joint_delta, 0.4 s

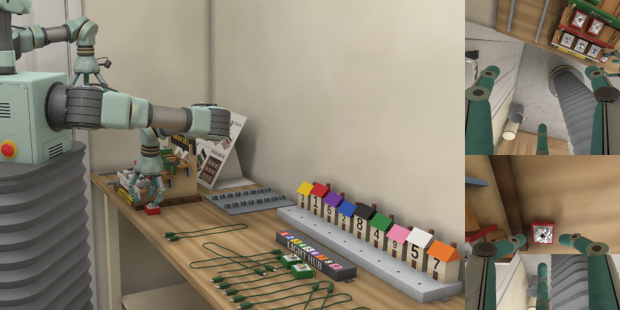R joints 74 50 -93 116 -134 88 37, 444 -215 51, 8 10 -99, -99 -7 -9, 61, tips 0 -38 146, 33 19 146, -33 19 147. L joints 111 7 -102 50 -108 119 -89, 614 70 339, 0 0 -100, 0 -100 0, 142, tips 0 82 147, 71 -41 147, -71 -41 147. Torso joints 442. Base. Camera -1330 -932 666, 94 23 -24, 24 -97 1

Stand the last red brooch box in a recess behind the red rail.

R479495494489483483502501t500499500i500500500m501500499 B500500500
